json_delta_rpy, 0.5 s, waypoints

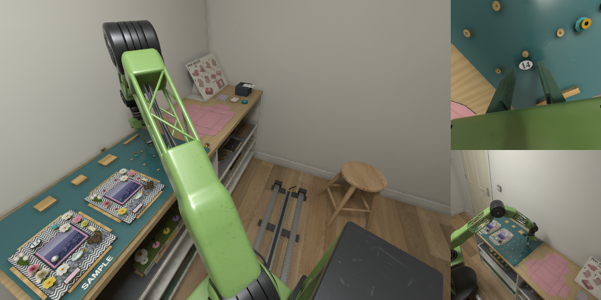R 904 -230 41, -14 0 -99, 1 100 0, 43. Base. Camera -2 131 671, 52 -58 -63, -74 -67 0

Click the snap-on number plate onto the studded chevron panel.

{"arm": {"position": {"x": -3.7, "y": 0.8, "z": -24.2}, "rotation": {"roll": 0.0, "pitch": 0.0, "yaw": 0.2}}, "base": {"forward": 0.0, "left": 0.1, "turn_left": 0.0}}
